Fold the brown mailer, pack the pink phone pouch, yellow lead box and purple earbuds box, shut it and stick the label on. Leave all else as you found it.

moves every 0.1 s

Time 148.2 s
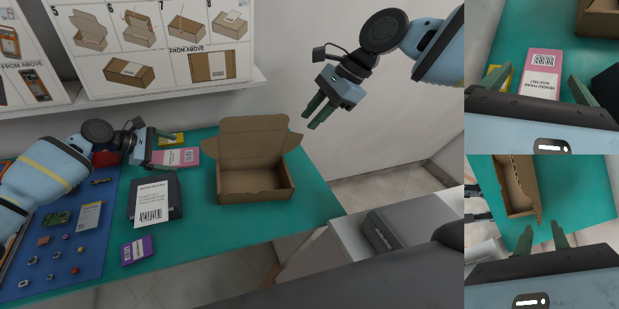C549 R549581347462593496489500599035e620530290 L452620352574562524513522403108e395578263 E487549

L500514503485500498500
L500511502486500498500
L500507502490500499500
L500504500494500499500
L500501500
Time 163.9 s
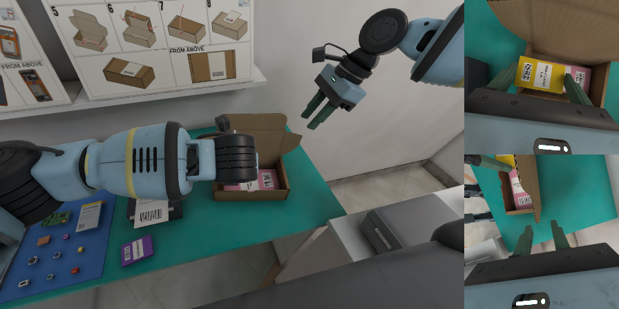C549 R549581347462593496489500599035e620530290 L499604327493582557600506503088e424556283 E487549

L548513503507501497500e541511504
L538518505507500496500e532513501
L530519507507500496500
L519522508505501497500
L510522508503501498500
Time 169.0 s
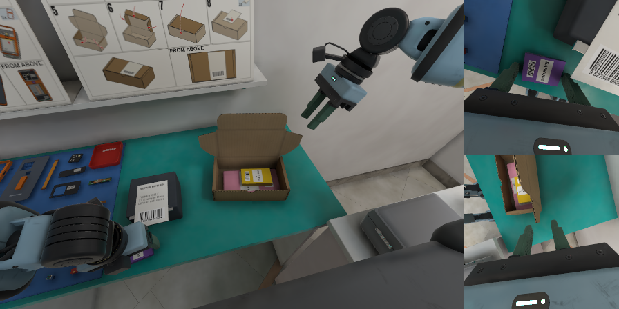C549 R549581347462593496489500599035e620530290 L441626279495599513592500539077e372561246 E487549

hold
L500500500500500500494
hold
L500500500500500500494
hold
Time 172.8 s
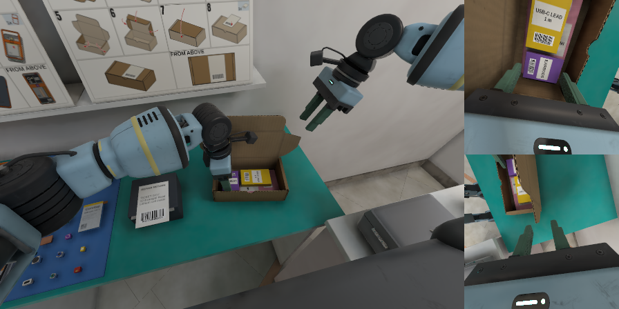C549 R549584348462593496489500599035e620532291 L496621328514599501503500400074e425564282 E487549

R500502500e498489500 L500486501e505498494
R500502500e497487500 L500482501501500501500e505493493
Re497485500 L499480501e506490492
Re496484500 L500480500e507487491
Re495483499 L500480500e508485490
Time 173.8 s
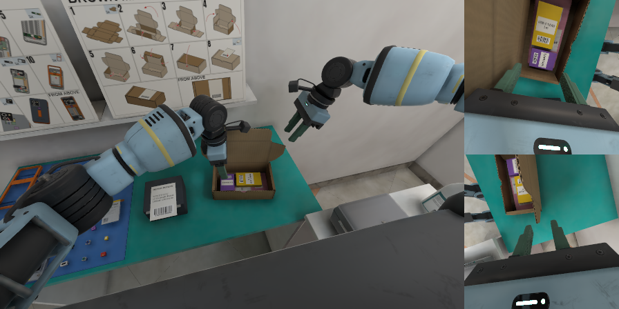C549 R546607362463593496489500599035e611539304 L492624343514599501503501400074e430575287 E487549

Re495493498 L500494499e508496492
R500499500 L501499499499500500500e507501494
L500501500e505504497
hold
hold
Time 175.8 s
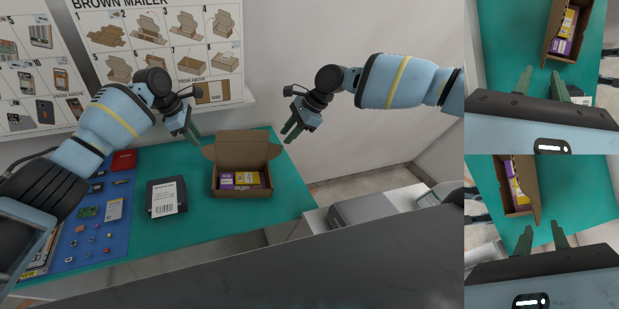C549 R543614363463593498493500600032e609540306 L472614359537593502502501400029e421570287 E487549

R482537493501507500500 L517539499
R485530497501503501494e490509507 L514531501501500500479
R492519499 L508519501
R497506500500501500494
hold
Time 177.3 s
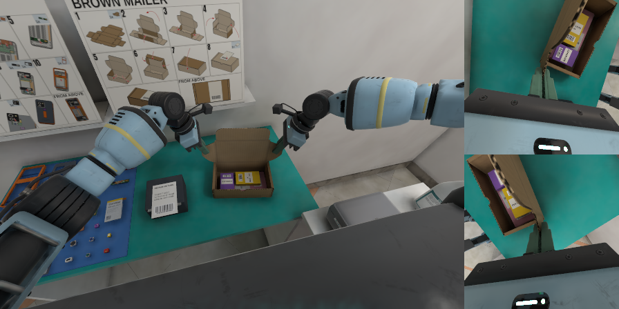C549 R538625361464593509522499598002e608543308 L477624358536593511526501403002e422579284 E487549

R498499493498530500500e503486497 L503503493499470500500e484514489
R497500493498530501500e501488498 L504503493499469499500
R495500493498530501500e502499498 L504503493499469499500
R495500493498530500500e503511499 L504503494499470500500
R494500494498531501500e503519500 L505503494500469500500
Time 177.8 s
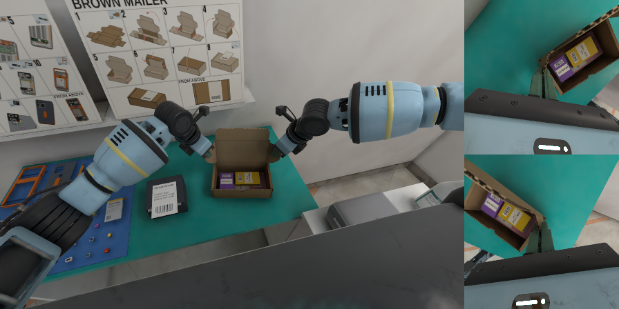C549 R536625357474592528571499571002e610540306 L479624354525593528574501432002e417586279 E487549

R493501494499533501500e500525501 L507503494501467499500
R492501494500535501500e495529503 L507504495502465499500
R491502494502537502500e490529505 L508504495503463498500
R491504494505537504500 L508505494507463497500
R491505492509533505500 L507507493511466496500
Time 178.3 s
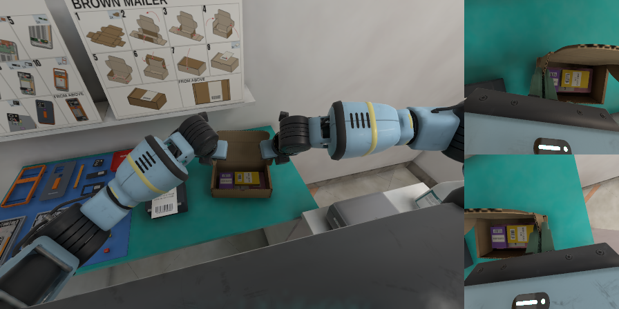C549 R532626354497588548599498511003e606554308 L483625351502589546600501492002e424593277 E487549

R492507491513527506500 L506509492515472496500
R495509490517517506500 L503511491519482496500
R498510489520508504500 L501512490522491498500
R499512489522502503500e496523497 L499513490524497499500
R500514490522499502500e495523496 L499514491524500501500
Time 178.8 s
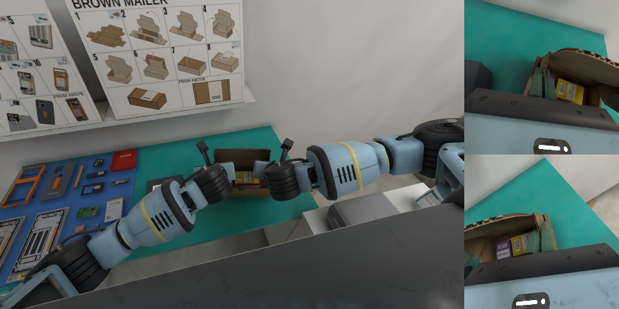C549 R530630349504562578599505491003e600566309 L485630346493563577599494514002e423605266 E487549

R501515491522497501500e495525495 L498514491523502502500
R502515492520496500500e494525494 L498514493521503503500e487512481
R502515493518497499500e492523494 L498513495519503504500e491509485
R502513494515497499500e493518495 L498510497515503503500e494506488
L499506498508502502500
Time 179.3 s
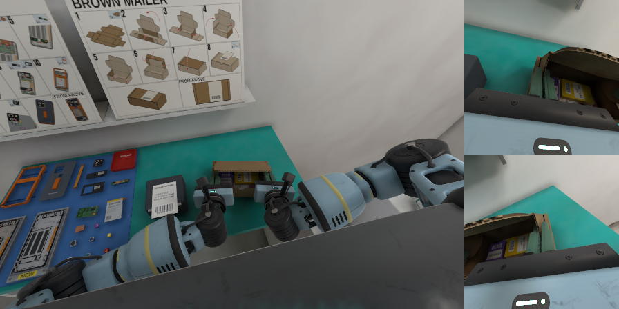C549 R531635346501530595600504498003e595578307 L484635343496530595600496506002e418612256 E487549

R501506497501499500500
hold
hold
R501504498 L500501501499500499523
hold
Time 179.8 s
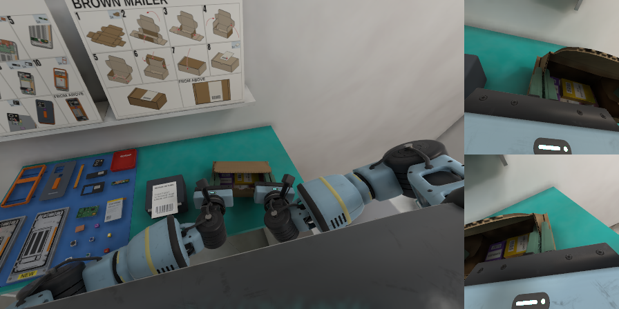C549 R531635346501529596600504498002e595579307 L484636343496530595600496506009e418612256 E487549

hold
hold
L500499497499500500505
L500496489
L501494480500500500505
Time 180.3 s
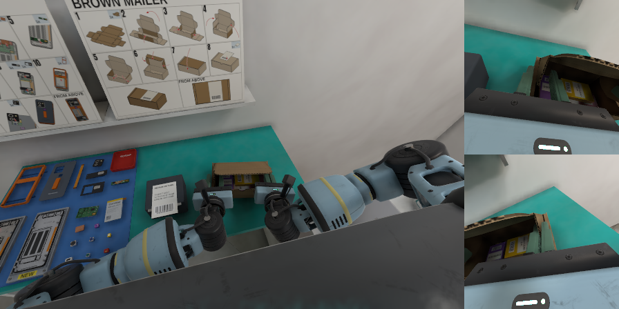C549 R531635346500529596600504499002e595579307 L484635340496531595600496506035e417612255 E487549

L502492473e494504490
L503490471499502505506e493501494
L507487478496509520500e493493507
L512486485493515533505e496485521
L514486489491517538500e500479528
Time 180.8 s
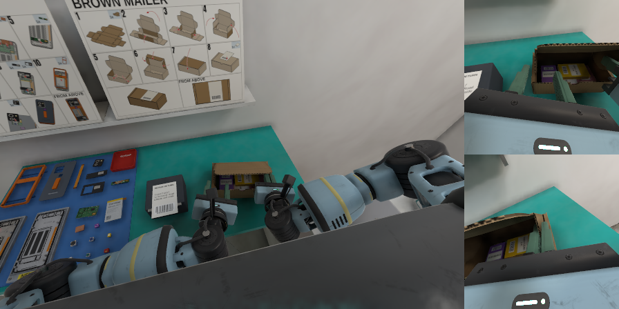C549 R531635346500529596600504499002e595579307 L488628328499537593595529489046e413610256 E487549

L515486489491518538505e504477530
L516483490492519538500e508474532
L517482493492519538505e513472534
L521479496493520538500e519468535
L524479500493521537504e523465533
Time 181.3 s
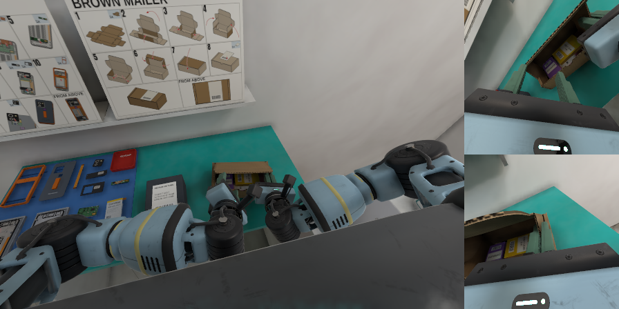C549 R531635346500530596600505499002e595579307 L498618324500550586544578455060e419596273 E487549

L525479507494520535500e525463531
L522486515494518529490
L518499526496512519500
L512509528498506510472
L506516511
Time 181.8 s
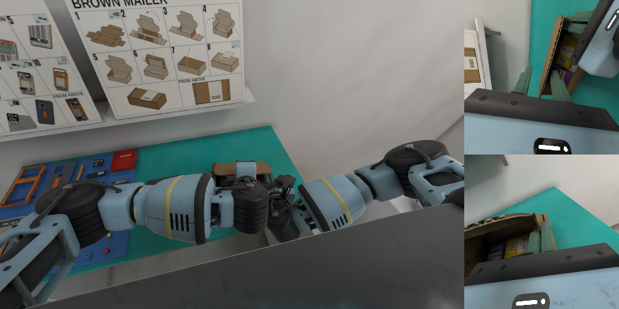C549 R531635346500529596600505499002e595579307 L507616334498557582500582443032e430582284 E487549

R501504499498500499523 L501516495
L500509493
hold
R501501501499500500500
L500501499
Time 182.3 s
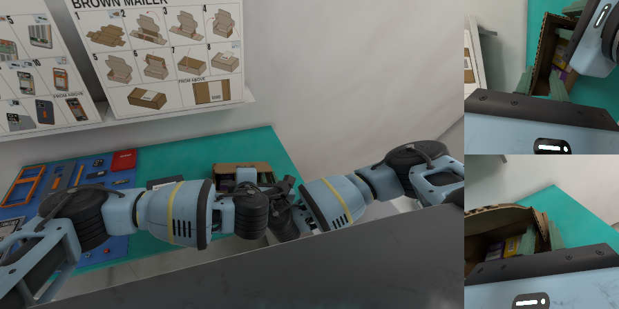C549 R531636346500531595600504499025e595579307 L507619332499557582500582443032e430584283 E487549

hold
hold
hold
R501497491500500500505
R501494481 L500501500500500500496
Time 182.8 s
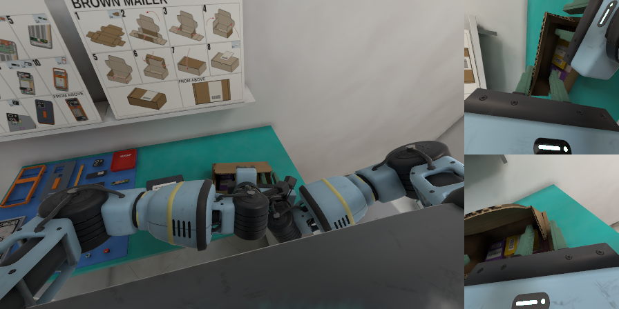C549 R531635343500531595600504499030e596579306 L507620332499557582500582443032e430584283 E487549

R500492473 L500502497500499500500
R502490473499499500493 L501505494500497500497
R511490488490494502500 L501507492
R520489506481489505500 L501508492
R523489514477486506494 L501509492
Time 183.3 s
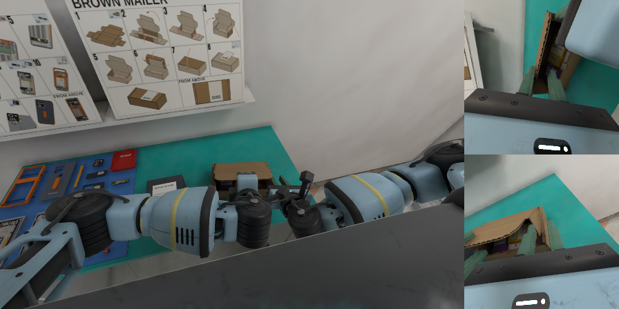C549 R537630337488548587599509508018e608572302 L507623329497557582502582444026e432586282 E487549

R517492518478483505500 L501512490
R511494522479482503500 L501514489
R503496526481482502494 L500515490499500500500e502505497
R494499530485481501500 L500514492
R489503531488481500497e485472518 L500514493
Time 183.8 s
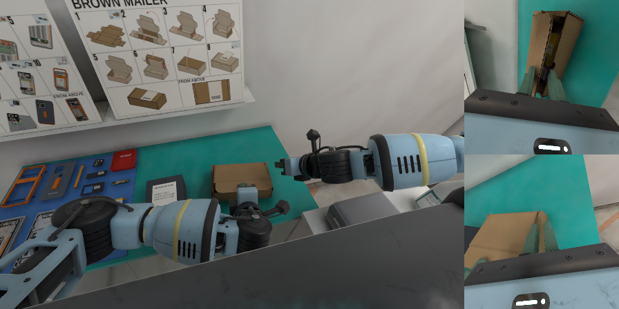C549 R539629351462573557591520535007e623552294 L508630324497557582502582443026e432590280 E487549

R489502527491484499500e480475521 L500512494
R494499516496492500500e491492509 L500506496
R498500504e502509498 L500502498
R501501499500500500500e507517493
Re506516493
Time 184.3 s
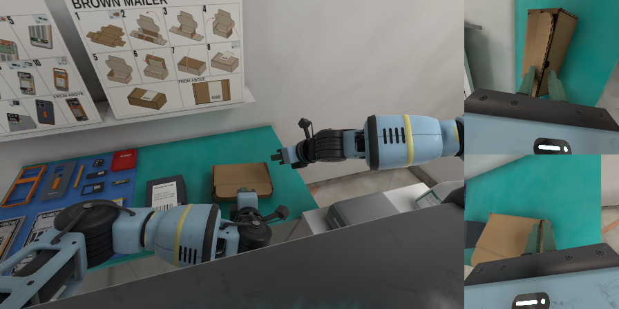C549 R537629357457576548587522544007e620549298 L508632322497557582502582443026e432591279 E487549

R500500500500500500503e506516493
R500500500500500500503e505516493
R500500500e504516493
Re504515493
Re503516493
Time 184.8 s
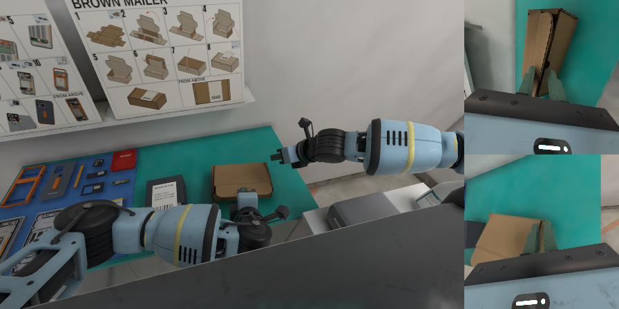C549 R537629356457576548587522544009e622558294 L508632322497557582502582443026e432591279 E487549

Re503516493
R501499501501500500503e502515493
R500500501501500500503e502515493
R500500501500500500496e501515493
R500500500e500516493
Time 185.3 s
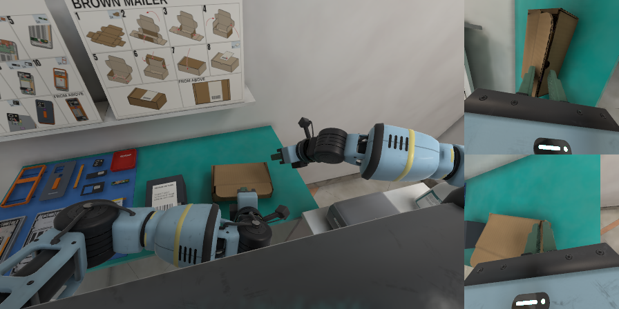C549 R537629357457576548587522544007e623566290 L508632322497557582502582443025e432591279 E487549

Re500516493
Re500517493
Re499517492
R500500501501501500500e498517492
R501499501501501500503e498517492
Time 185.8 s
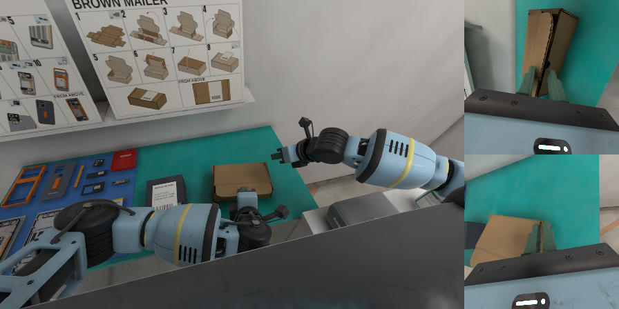C549 R537629357457576548587522543007e623575286 L508632323497557582502582443026e432591279 E487549

R500501500500500500503e497519492
Re496520491
R500499501501500500497e495521491
R496503506499496500500e489519498 L500503499
R483509521496486501497e476514517 L500510497
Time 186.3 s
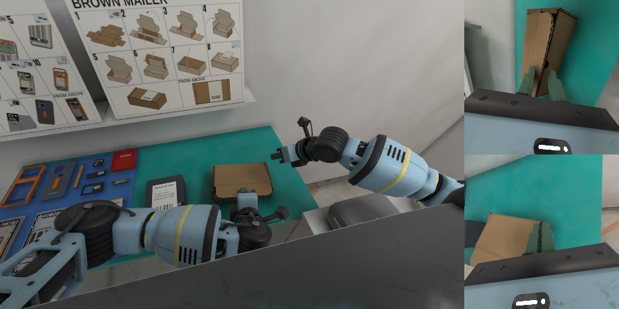C549 R535630359454577544585523548002e620586283 L508633322497557582502582443026e432592279 E487549

R471512534494478502497e461510534 L500516495
R462518533493477502500 L500520495
R458521527495478503500 L500518496
R458526513495484503500 L500516498
R460531501495491501500 L499518499
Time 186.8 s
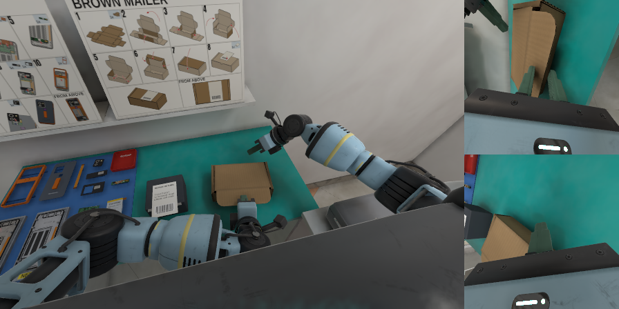C549 R514641371439577515561535571000e595592300 L508642320497556583502583444026e433596276 E487549

R472526493497496500500 L499518502
R487517489 L499517504
R498509491 L499515506
R500504496500500499500 L499514509
L499510512
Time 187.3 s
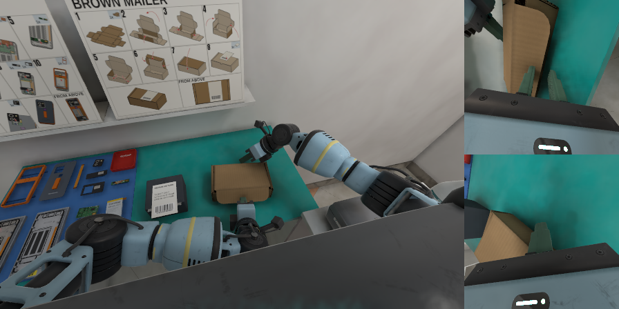C549 R509648367439578512559536572000e588595300 L508648323497556583502583444026e434598275 E487549

L499504513
L499499512e501494505
L499493511
L499489511
L499487510
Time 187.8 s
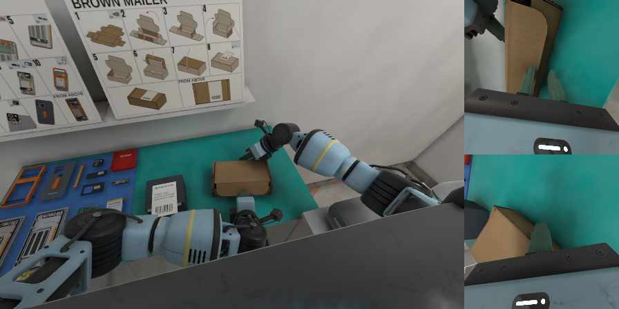C549 R509648368439578512560535572000e588595300 L508646327497557582502582443025e434596276 E487549

L499486510
L499485510
L499484509
L499484509
L499486509
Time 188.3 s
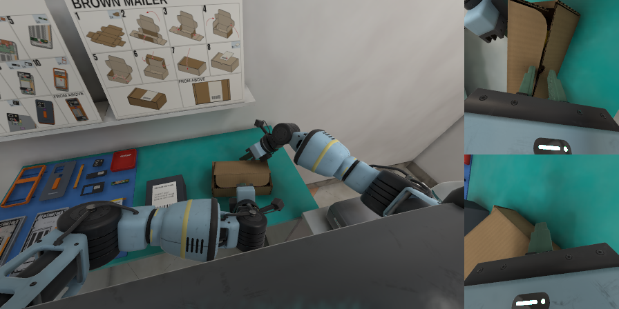C549 R509648368439578512560535572000e588595300 L507638331497557582502582443025e433592279 E487549

L499487510
L499490509
L500494509
L500499507
L500503504
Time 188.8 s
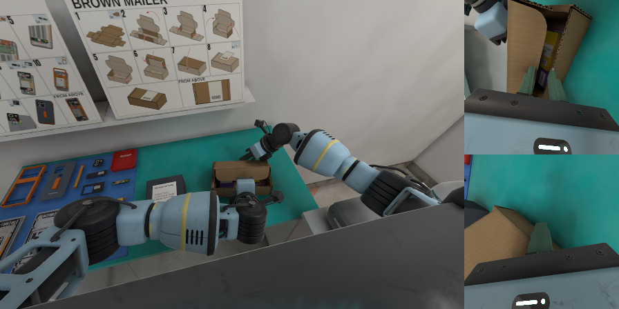C549 R509648368439578512560535572000e588595300 L507636334496557582502582443025e433590280 E487549

hold
L500502502
hold
hold
L500504502e502498501
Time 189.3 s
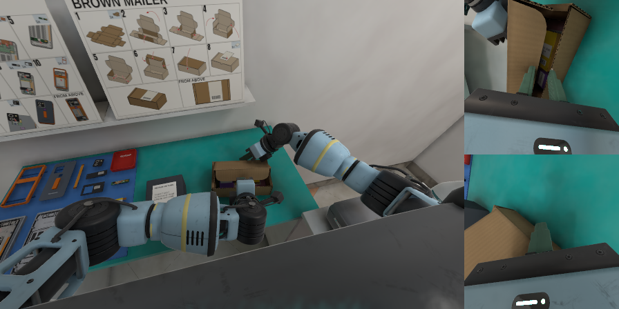C549 R509648368439578512560535572000e588595300 L507637334496557582502582443025e433591280 E487549

L501508502e503500500
L501510501e502503499
L501511498e502505498
L500511497
L500510497
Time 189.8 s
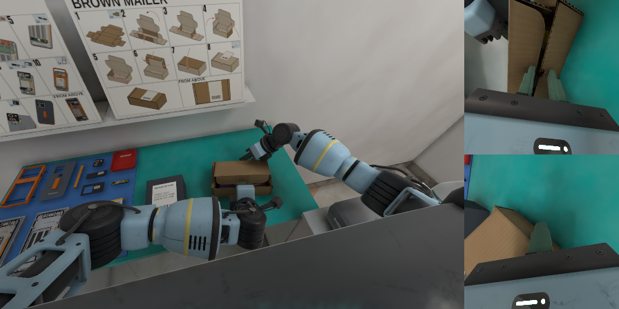C549 R509648368439578512560535572000e588595300 L507642333497557582502582443025e434592279 E487549

L500509498
L500505498
L500500496
L500494493500500500483
L500477494498500500500
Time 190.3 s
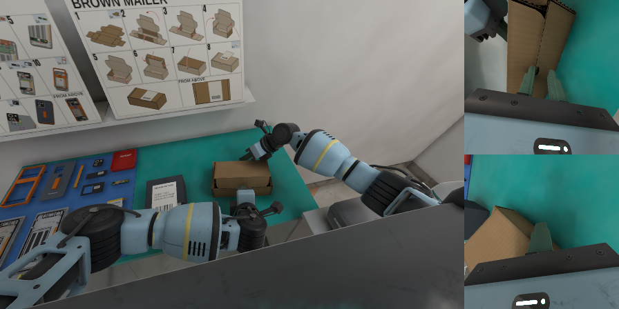C549 R509648367439578512559536572000e588595300 L508642330497557582502582443017e434593278 E487549

L500461498496500500476
L500459505495500500500e496479513
L500469511494500500500e498480511
L500486518e501488507
L500502522
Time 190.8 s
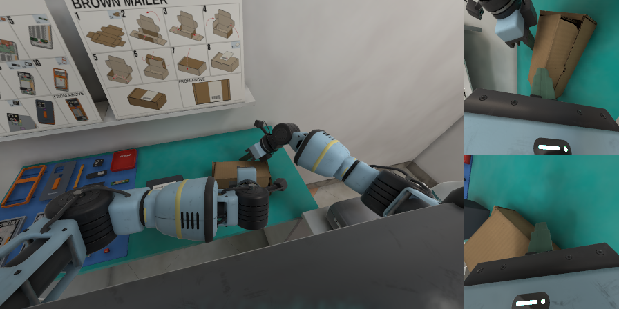C549 R509648367439578512559536572000e588595300 L507627336496564577502577436000e432585283 E487549

L499515514
L499520505500500500500
L499526502
L499525503
L498519505
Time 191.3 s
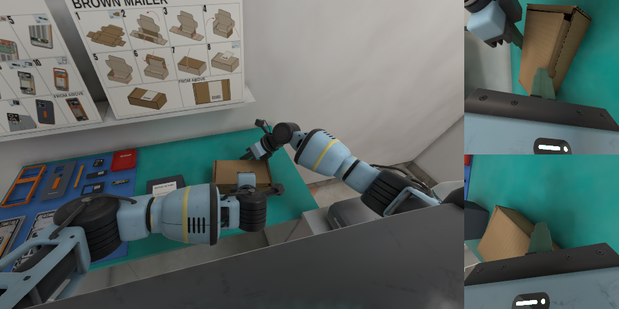C549 R509647368439578513560535572000e588595300 L508636336497564577502577436000e434589281 E487549

L498517506
L498517505
L498516505
hold
hold
L498509503
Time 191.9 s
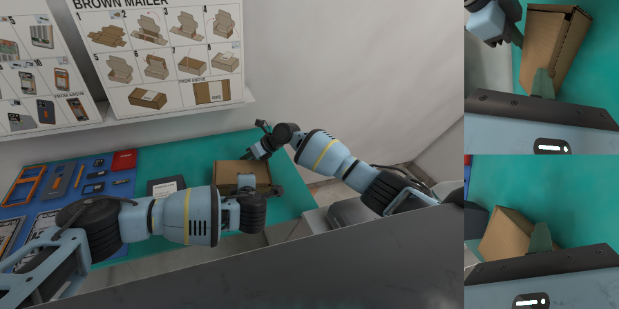C549 R509647369439578513560535572000e588595301 L508637337497562578502578438000e434590281 E487549

L498502502
R498501498 L498495502e498494503
R499501499 L498489503e498491504
L499483503e498490504
L499482504
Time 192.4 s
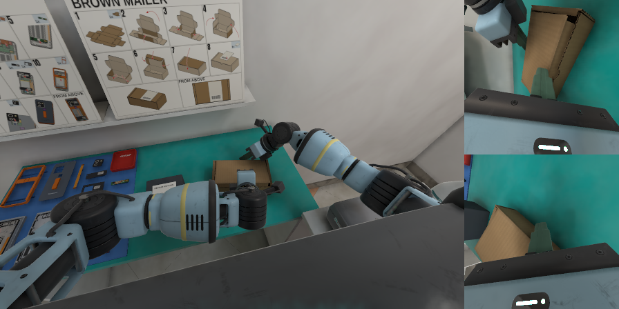C549 R509647368439578512559536572000e588595300 L507632337496564577502577436000e433587282 E487549

L500489502
hold
hold
hold
R496500502 L498512482494501499521
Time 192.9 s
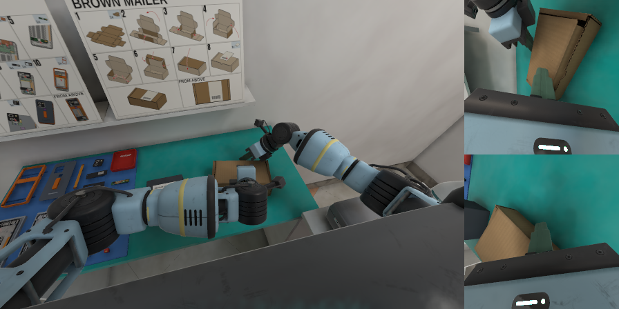C549 R509648368439578512559536572000e588595300 L507630337497565576502576436000e433586283 E487549

R491500503 L497523466489503499540
R487500502 L497528467486503500540
R486501500 L498528478486501500535
R491501498 L500525491488500500500
R496501497 L501519502492500500500
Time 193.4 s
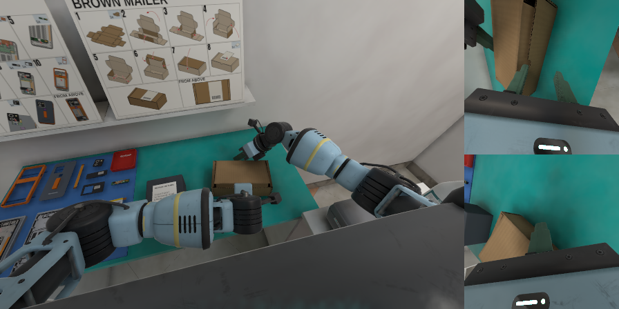C549 R503647368439578512559535572000e584595302 L506643325499580560501560420050e430591279 E487549

L501511509496500500500
L500505512
L499500509
R499501498 L499497506
L499492505e499493505
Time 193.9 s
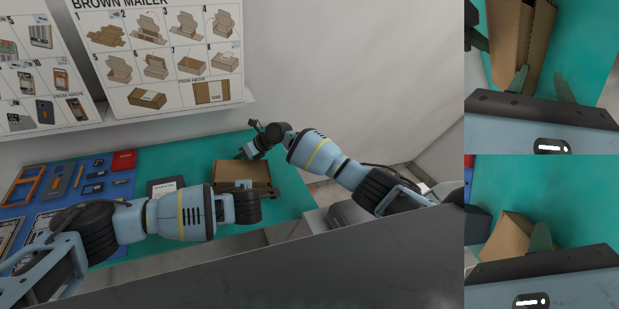C549 R503647369439578512560535572000e584595301 L507644328499582557501557418049e432591279 E487549

L499488505
R499501497 L499492505
hold
hold
hold
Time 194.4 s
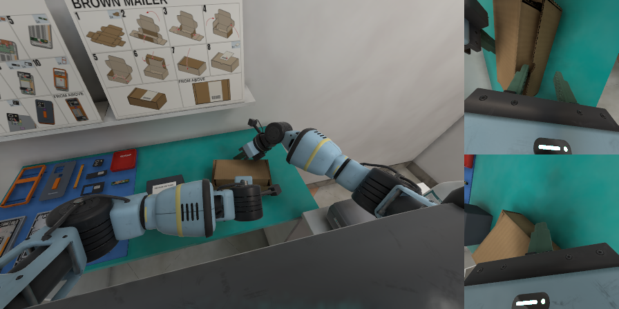C549 R503647369439578512560535572000e584595301 L507642329499582557500557418049e431589280 E487549

L499494504
L499489505
L499485506
L499484507501500500500
L499484506503500500500
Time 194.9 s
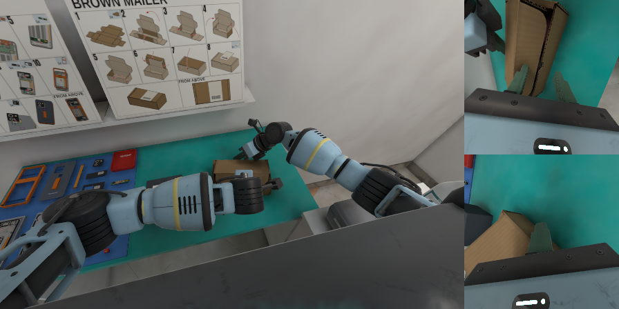C549 R503647369439578512560535572000e584595301 L507635330499582558500558418049e431587282 E487549

L499484505507500500495
L500482504513500500500
L500480503517500500481
L500477505517500500500
L499471511517500500469
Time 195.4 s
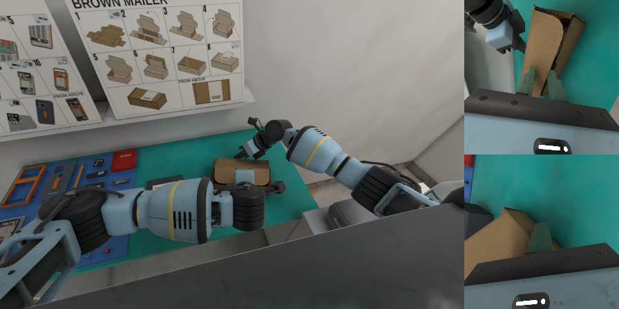C549 R504646369440579511559535572000e583595302 L506625332499565576500576435019e430585283 E487549

R498506497501500502500 L500470516513500500500e500486507
L500472520509499499500e501485508
L500481517
L501493505
hold
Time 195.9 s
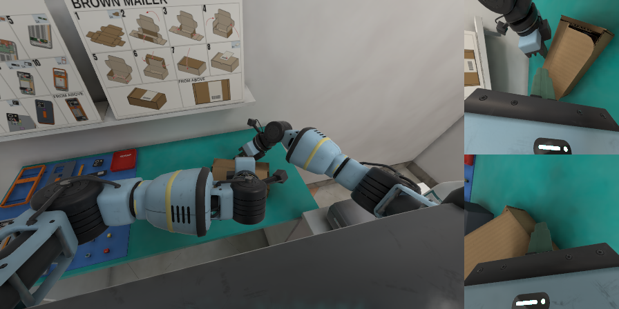C549 R503647368439579510559536572000e583595302 L506616337499557582500582443000e430580285 E487549

hold
hold
hold
Re505493503
R499502499e508485508
Re508483509
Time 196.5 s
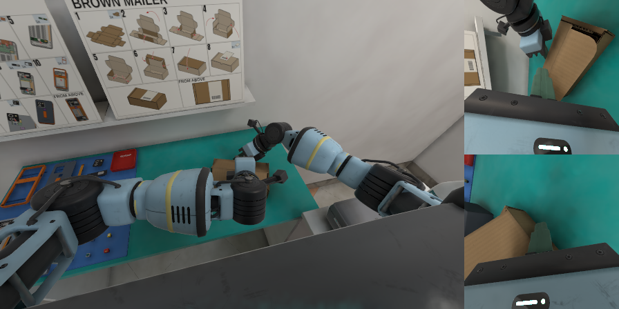C549 R503648368439578511559536572000e585592303 L506616337499557582500582443000e430580285 E487549

Re506483509
Re505483509
R500500499e504483509
Re503484508
R499500499e501484508
